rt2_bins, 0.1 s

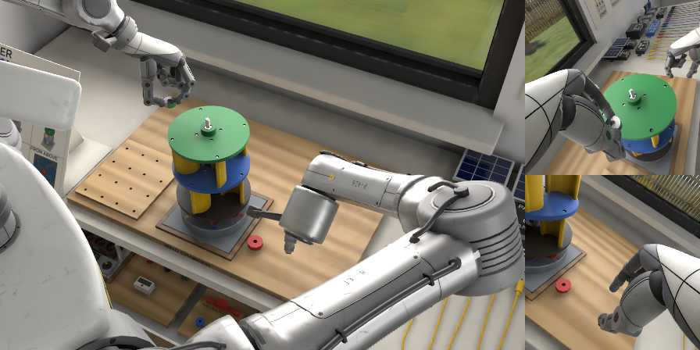R 538 103 140, -10 15 -98, 83 56 0, 23, tips 14 24 134, 16 78 136, 7 46 80, -11 43 71. L 464 398 312, -9 -24 -97, -94 34 0, 8, tips 17 -34 122, 18 -67 123, 7 -49 68, -12 -46 60. Camera 39 -471 1086, 42 56 -72, 80 -60 0

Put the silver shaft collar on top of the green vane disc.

0 128 128 128 128 128 128 200 128 128 128 128 128 128 128 128 128 128 128 128 135 116 133 129 129 113 255 128 128 128 128 128 128 128 128 128 128 128 128
